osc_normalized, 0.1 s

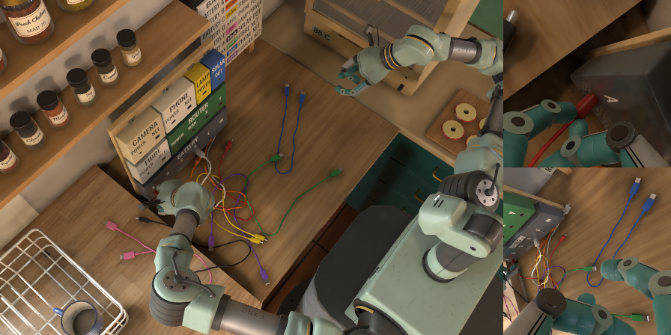R 458 -341 281, 59 28 -76, -69 -33 -65, 33, tips 0 28 102, 20 11 147, -20 11 147. L 675 152 59, 63 0 -77, 77 0 63, 25, tips 0 -28 100, 10 -14 147, -8 -14 146. Base. Camera 149 435 1333, 27 -36 -89, -77 -64 2

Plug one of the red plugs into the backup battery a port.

[0.000, 0.000, 0.000, 0.000, 0.000, 0.000, 0.53, 0.000, 0.000, 0.000, 0.000, 0.000, 0.000, 0.000, 0.000, 0.000, -0.024, 0.000, -0.003, 0.000, 0.000, 0.000, 0.84, 0.000, 0.000, 0.000, 0.000, 0.000, 0.000, 0.000, 0.000, 0.000, 0.000, 0.000, 0.000]
